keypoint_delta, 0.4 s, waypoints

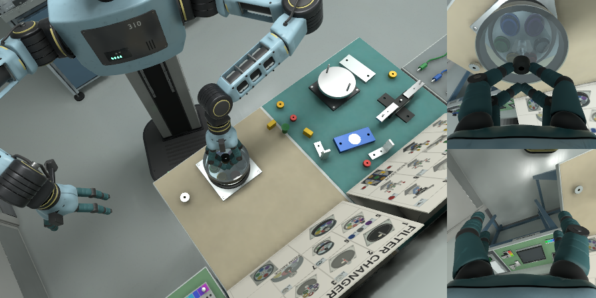R -423 761 190, 0 100 0, 96 0 28, 112, tips 19 -66 131, 19 66 131, -19 66 131, -19 -66 131. L -82 894 357, 3 94 -34, 99 0 11, 20, tips 19 18 130, 19 -18 130, -19 -5 126, -19 5 126. Base. Camera 995, -9 91 40, 100 10 0

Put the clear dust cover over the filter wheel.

R500500500 L501505500485501498514501502t500479491i500531484m500517490r500483490 B500500500
